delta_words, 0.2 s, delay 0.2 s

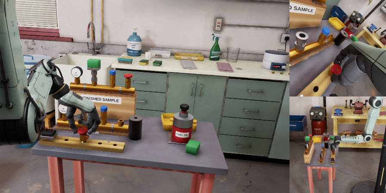R -216 456 865, 0 100 0, 98 0 22, 33, tips 20 28 148, 31 80 150, 8 81 150, -13 49 73. Base. Camera 530, 2 34 94, 100 -5 0

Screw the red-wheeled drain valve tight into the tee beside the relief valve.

R right 15 up 60 away 14 ccw 11 close 15t504536488i498482495m500482493r500502496 B500500500
